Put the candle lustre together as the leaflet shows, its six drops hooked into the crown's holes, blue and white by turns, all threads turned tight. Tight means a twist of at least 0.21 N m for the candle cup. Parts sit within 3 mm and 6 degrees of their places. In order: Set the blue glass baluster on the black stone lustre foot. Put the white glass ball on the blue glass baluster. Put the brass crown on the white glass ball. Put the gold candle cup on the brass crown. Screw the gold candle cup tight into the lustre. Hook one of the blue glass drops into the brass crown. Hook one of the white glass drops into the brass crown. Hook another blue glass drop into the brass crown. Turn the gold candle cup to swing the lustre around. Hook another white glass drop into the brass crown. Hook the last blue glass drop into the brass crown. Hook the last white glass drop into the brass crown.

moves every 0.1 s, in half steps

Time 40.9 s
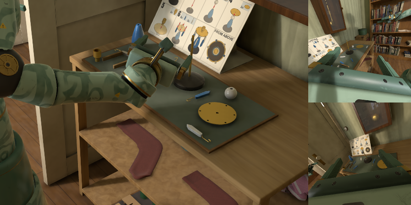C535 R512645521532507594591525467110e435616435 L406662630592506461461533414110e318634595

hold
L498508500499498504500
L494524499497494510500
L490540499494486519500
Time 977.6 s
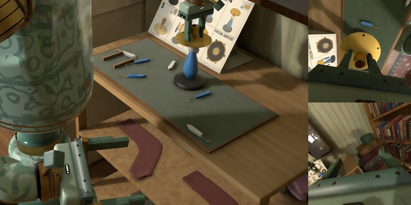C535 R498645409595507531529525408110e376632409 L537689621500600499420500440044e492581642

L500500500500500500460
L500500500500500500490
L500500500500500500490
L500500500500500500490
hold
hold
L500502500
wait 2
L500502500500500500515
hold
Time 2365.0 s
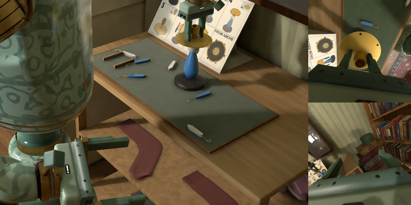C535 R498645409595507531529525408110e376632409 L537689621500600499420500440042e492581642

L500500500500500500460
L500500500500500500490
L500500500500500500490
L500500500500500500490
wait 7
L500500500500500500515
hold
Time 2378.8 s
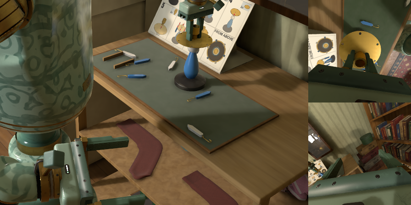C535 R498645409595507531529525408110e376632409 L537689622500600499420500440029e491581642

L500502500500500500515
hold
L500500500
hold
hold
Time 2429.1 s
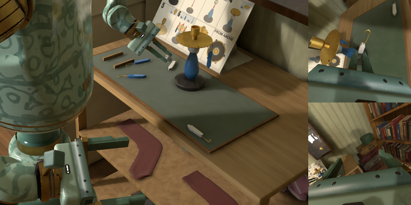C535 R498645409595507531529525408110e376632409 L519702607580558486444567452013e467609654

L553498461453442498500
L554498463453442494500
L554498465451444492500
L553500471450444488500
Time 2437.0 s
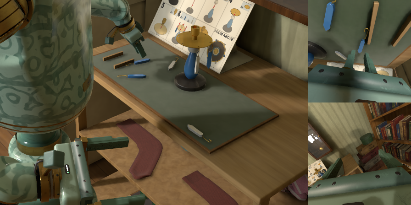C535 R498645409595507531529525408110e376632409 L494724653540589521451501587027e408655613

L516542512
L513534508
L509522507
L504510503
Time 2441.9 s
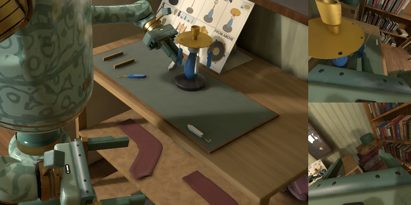C535 R498645409595507531529525408110e376632409 L526704610561544435427500432013e430666613

L503510504
L500512502
L500510500
L500510500
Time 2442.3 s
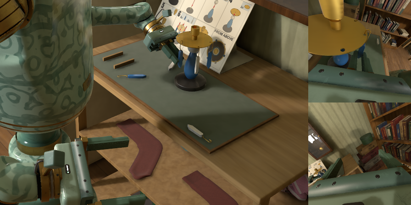C535 R498645409595507531529525408110e376632409 L526706610561544435427500431013e431666613

L500512500
Le505508491
L500504500
hold
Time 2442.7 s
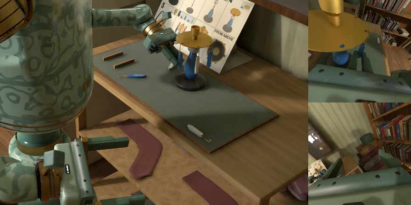C535 R498645409595507531529525408110e376632409 L526708610561544435427500431013e432667612

hold
hold
L500500500500500498510
L500500500500500498508
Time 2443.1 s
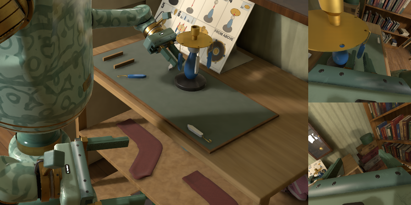C535 R498645409595507531529525408110e376632409 L526708610562544435427500431023e432667612

hold
hold
L493500505500496500500
L481500513500486502500
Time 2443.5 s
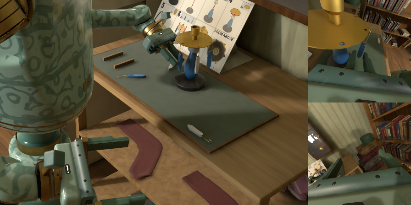C535 R498645409595507531529525408110e376632409 L526708611563544436429500430021e431667611

L470500518500478502500
L462498521500474500500
L462494521504480499500
L468488518512490498500
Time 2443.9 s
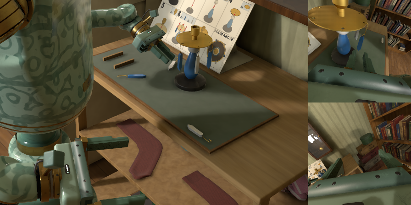C535 R498645409595507531529525408110e376632409 L518707615572546448440502420021e421667605

L473476522520502499500
L475464527530512500500e474478520
L478450533542524500534e481468543
L481438537551536501500e486456564
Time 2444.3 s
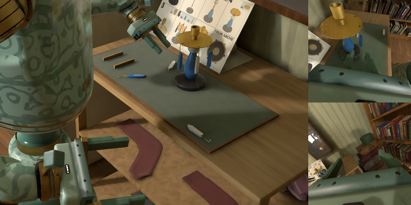C535 R498645409595507531529525408110e376632409 L513699622566558453432521430048e416662609

L485432538553546505500e497446583
L493430535555552507500e512440593
L507430525555556507500
L520434514554556509500
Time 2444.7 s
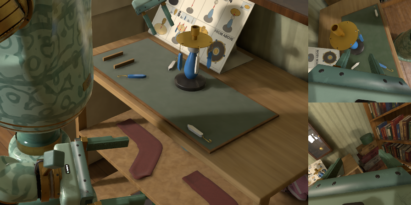C535 R498645409595507531529525408110e376632409 L513684628546579460412538473055e417650627

L534440502552558511500
L549444490552560513500
L560450480548560516500e620416583
L565454475545558518500
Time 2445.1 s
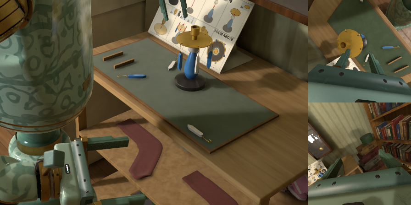C535 R498645409595507531529525408110e376632409 L523673626523595477408529525055e436633647

L567462473541554519500
L561474474535548520500
L550488479526540517500
L538502485518532514500
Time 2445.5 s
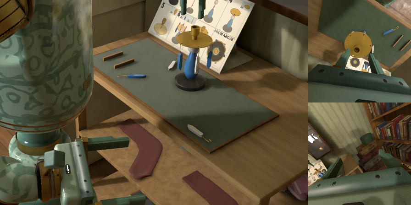C535 R498645409595507531529525408110e376632409 L535669621505600495419507559055e465610654

L527516490511522511500
L516524496507512505500
L506522497502506502500
L502512498
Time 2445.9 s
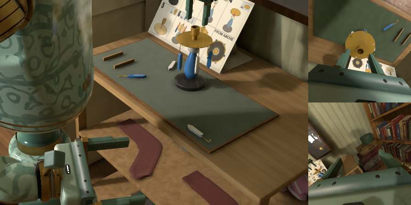C535 R498645409595507531529525408110e376632409 L538673620500600500425500566055e476598652

hold
L500500500
hold
hold
hold
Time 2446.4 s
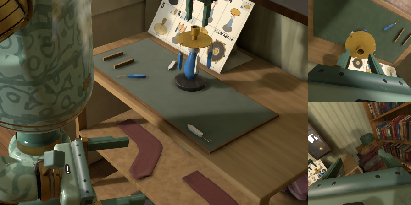C535 R498645409595507531529525408110e376632409 L538673620500600499425501566055e476598652

hold
L498510502500490500500
L499524504500482500500
L499534504500484500500
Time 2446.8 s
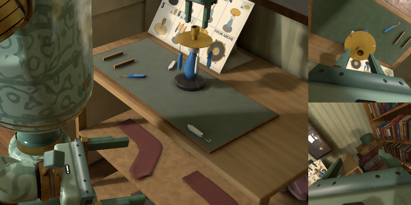C535 R498645409595507531529525408110e376632409 L538677621500600499420501560055e477598651

L498536502500492500500
L498532500
L498526500
hold
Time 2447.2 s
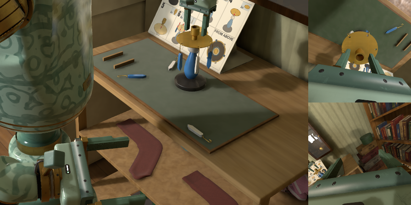C535 R498645409595507531529525408110e376632409 L538683621500600500419500558055e480596650

L500504500
hold
L500500500500500500460
L500500500500500500460
L500500500500500500460
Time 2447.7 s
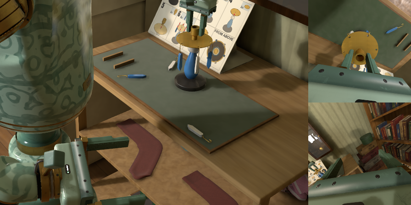C535 R498645409595507531529525408110e376632409 L538683621500600500419500558028e480596650

L500500500500500500472
hold
hold
L500498500500508500500
L500498500500518500500
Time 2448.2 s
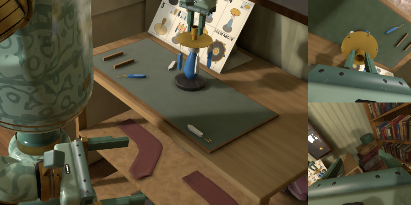C535 R498645409595507531529525408110e376632409 L538683621500600500419500559029e480596650

L500496498500532500500
L500496498500544500500
L500496500500556498500
L500498500500566498500
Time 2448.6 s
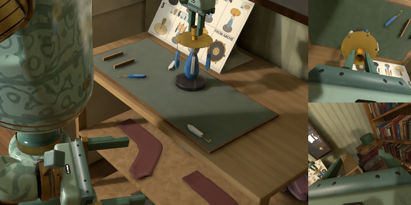C535 R498645409595507531529525408110e376632409 L538683621500600499441501580029e480596650

L500498500502576500500e498504500
L502498498498582500500
L502498502500584498500
L498498500500584500500
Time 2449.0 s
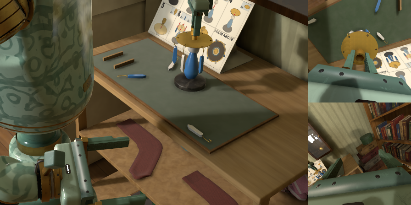C535 R498645409595507531529525408110e376632409 L538683621500600500494500600029e480597650

L500498498500584498500
L498498500502584500500
L500498498500584500500
L500498502502584500500
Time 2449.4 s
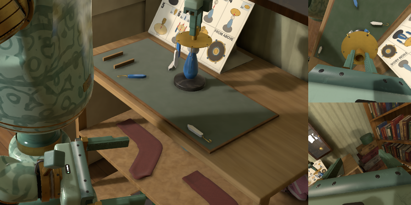C535 R498645409595507531529525408110e376632409 L538683621501600500552500585029e479597651

L500498498500584500500
L500498502502584500500
L500498500500584500500
L498498502502584502500
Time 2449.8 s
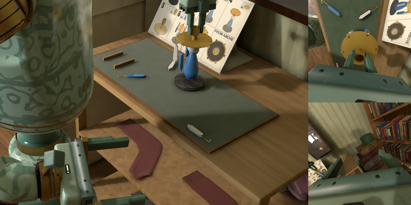C535 R498645409595507531529525408110e376632409 L538683621500600499592501540029e480597650

L502498500500584498500
L498498498500582500500
L500498500502580498500
L498498500502572500500
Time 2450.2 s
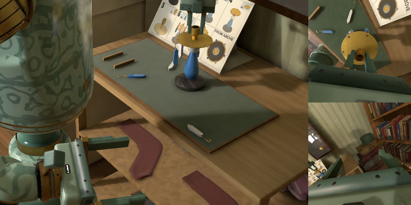C535 R498645409595507531529525408110e376632409 L537683621500600499598500481029e480597650

L502498502502562498500
L500498500500550500500
L502498500500536498500
L500498498500522500500
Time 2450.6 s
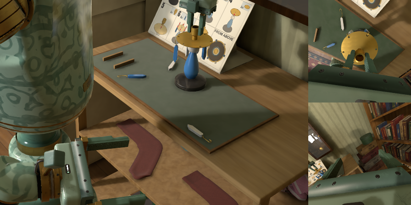C535 R498645409595507531529525408110e376632409 L538683621500600500584500446029e480597650

hold
hold
L498496500500500500500
hold
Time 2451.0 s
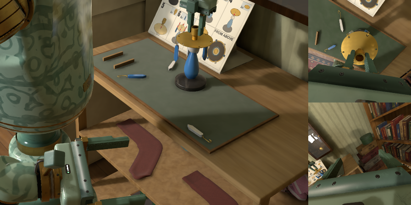C535 R498645409595507531529525408110e376632409 L538683621500600499582500442029e480597650

hold
L500498500500500500515
hold
hold
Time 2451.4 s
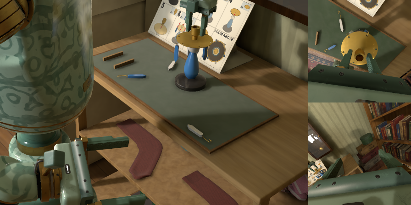C535 R498645409595507531529525408110e376632409 L538683621500600500582500442044e480597650

hold
L498496500
L498478500
L498458500
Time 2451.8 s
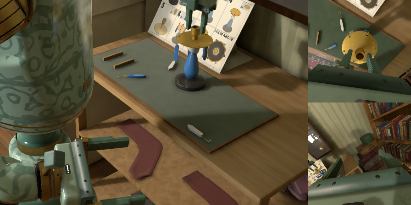C535 R498645409595507531529525408110e376632409 L538680621500600499582499442044e479597651

L500444500
L498438500
L496448497496502501500
L489466489492502501500
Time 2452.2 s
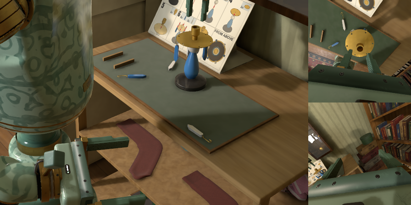C535 R498645409595507531529525408110e376632409 L537669620501600497581498442044e473601653

L479482477482504500500e473528508
L465494464472506502483e461538507
L451504450462508501500e446558505
L442510439454510500500e432574501
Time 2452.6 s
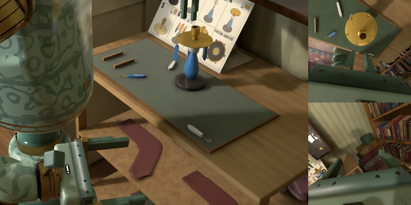C535 R498645409595507531529525408110e376632409 L529668612500597476579485440027e465610654

L432516428443512497500e418586493
L427520419439514496500
L435528416447520493500
L450534414460528487500
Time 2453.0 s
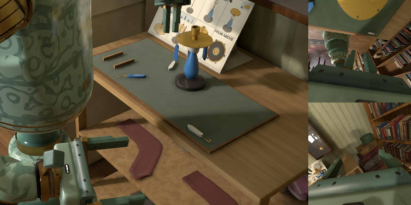C535 R498645409595507531529525408110e376632409 L515673595498581441569458441027e449627651

L472544413479538481500
L493556412497546474500e529554474
L511564416512554470500e565550471
L528568422524560469500e592550464
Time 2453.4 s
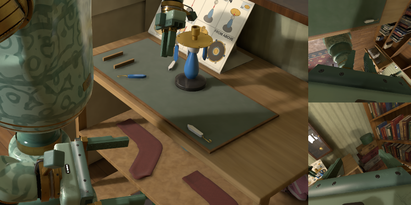C535 R498645409595507531529525408110e376632409 L515685576492581442536449422027e454639645

L540566432535564471500e608554448
L547564441539564475500e611560427
L552560447542564480500e609554411
L552560449541566487500e608546399
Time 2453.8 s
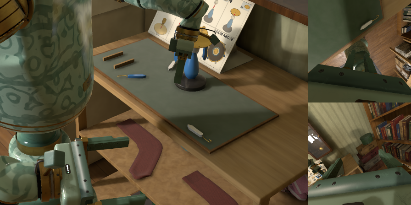C535 R498645409595507531529525408110e376632409 L524699563485595472487470405027e477651631

L554556451541568493500e603534390
L552556453540568499500e591526381
L549552455537562503500
L543550462531556508500
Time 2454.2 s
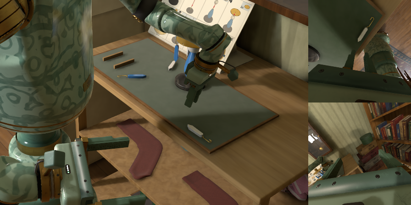C535 R498645409595507531529525408110e376632409 L535710552479597507444494418027e496656606

L536542469525546509500
L527536476521536507500
L517530488515526506500
L509524495509516505500
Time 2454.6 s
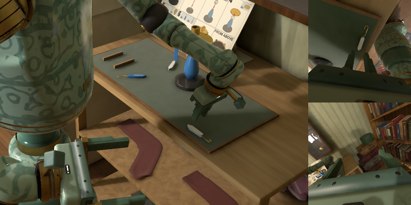C535 R498645409595507531529525408110e376632409 L540717548476594526425499434027e503657588

L504516499
L502506502502502498500
hold
hold
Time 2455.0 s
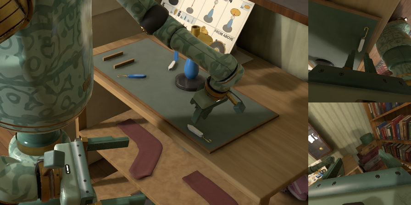C535 R498645409595507531529525408110e376632409 L540719548477594527424500435027e504657586

hold
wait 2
L498516502
L495534505500502500500
L489542508
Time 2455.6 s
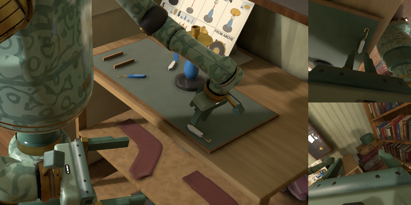C535 R498645409595507531529525408110e376632409 L540722548477593527424500435027e503658585

L489540511
L491530511
L493522507
L497512504
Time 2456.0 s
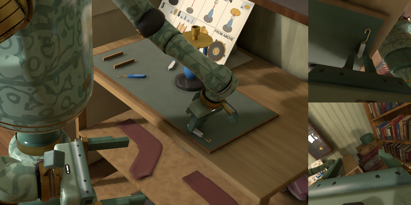C535 R498645409595507531529525408110e376632409 L538729550477593527423500436027e501659585

hold
hold
L500500500500500500473
hold
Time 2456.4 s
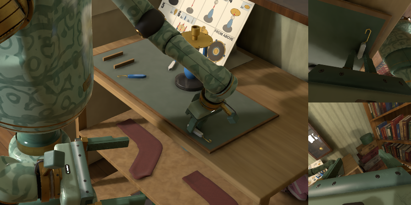C535 R498645409595507531529525408110e376632409 L538730550477593527423500436018e500660585

hold
hold
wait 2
L502482500500500498500
L506464501499496496500
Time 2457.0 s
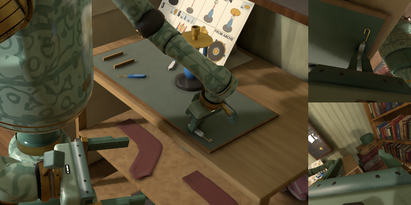C535 R498645409595507531529525408110e376632409 L538728550478594527423501436013e500659586

L518452500500490488500
L532452498499482478500
L550460497497472464500
L564470498494462454500
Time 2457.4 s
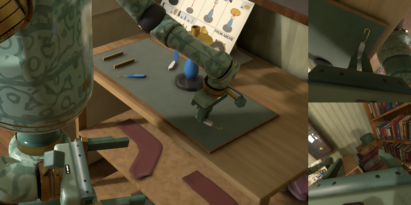C535 R498645409595507531529525408110e376632409 L544719550490597524433511426013e502658591

L577482500489456447500
L583492499485452444500
L583498503483450444500
L580500508481450444500
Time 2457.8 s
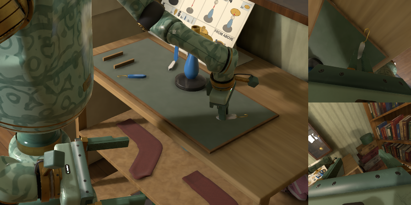C535 R498645409595507531529525408110e376632409 L561717550520597517469522407013e501657594

L571498521483446448500
L563494536486440451500
L552490558492436457500
L540486573499434462500
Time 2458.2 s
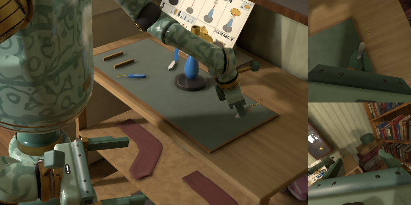C535 R498645409595507531529525408110e376632409 L574716557544587521517515403013e498659596

L524482590508430467500
L508480604514430470500
L495476614522430471500
L484472621529432472500
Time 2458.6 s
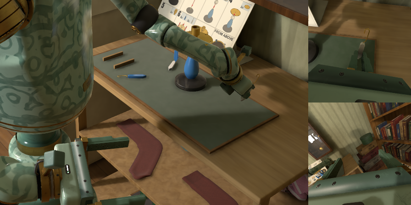C535 R498645409595507531529525408110e376632409 L577711577545574550565512425013e496661595

L474470622532436470500
L463470620536442467500
L452474609534454469500
L446478594529464472500
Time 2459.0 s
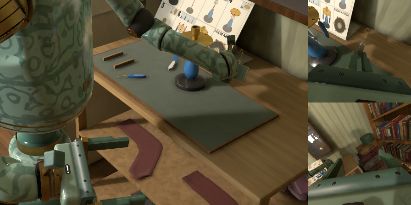C535 R498645409595507531529525408110e376632409 L571706602532551580591507459013e492664595

L441484574521474477500
L441490554516484486500
L450494533511492492500
L464498519
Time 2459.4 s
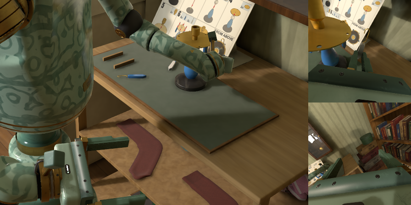C535 R498645409595507531529525408110e376632409 L559703614526537589596499472013e483667600

L481500509
L493500505
L498500500500498500500
L498500500
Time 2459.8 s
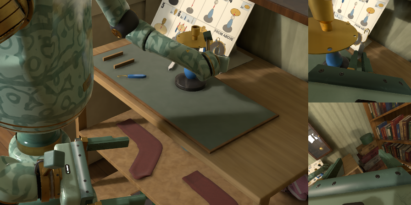C535 R498645409595507531529525408110e376632409 L557703615526537589596499473013e481668601

hold
hold
hold
L490498499
L482498498
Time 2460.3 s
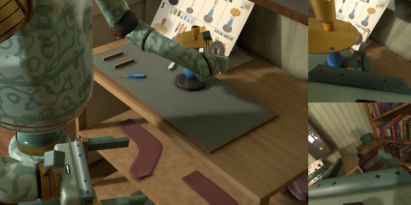C535 R498645409595507531529525408110e376632409 L556703615525537589596499473013e480668601

L478500499
L482502500
L490504501
L494506501500498502500
